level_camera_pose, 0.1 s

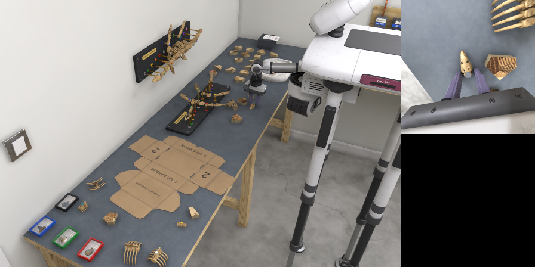R 291 1045 1691, 0 100 0, -85 0 52, 30. Base. Camera 1062, -1 60 80, 100 1 0
R573761673500600500415500552030 B500500500

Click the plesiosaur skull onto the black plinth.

R573763673
